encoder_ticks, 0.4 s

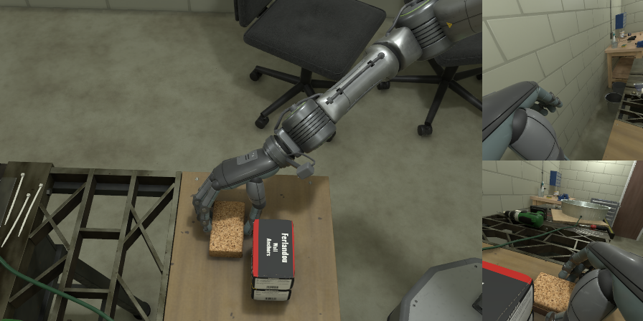R joints -10 41 97 14 -37 68, 536 -579 28, 43 23 -87, 70 -70 16, 58, tips 19 17 148, 25 94 149, 4 93 149, -15 91 145, -33 92 130. L joints 49 -11 114 -5 -108 27, 686 13 421, 20 -36 -91, -98 -10 -17, 114, tips 18 13 147, 25 -124 148, 5 -124 149, -15 -125 145, -33 -123 122. Torso joints 918. Camera 838 -229 870, -41 -43 -81, -73 68 1
1929,2513,3153,2212,1631,2824,58,19,17,148,25,94,149,4,93,149,-15,91,145,-33,92,130,2600,1923,3348,1994,814,2360,114,18,13,147,25,-124,148,5,-124,149,-15,-125,145,-33,-123,122,918

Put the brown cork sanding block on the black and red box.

1919,2569,3231,2228,1567,2874,43,19,34,146,25,84,148,5,87,148,-15,89,144,-33,91,130,2600,1923,3349,1994,814,2360,114,18,13,147,25,-124,148,5,-124,149,-15,-125,145,-33,-123,122,919
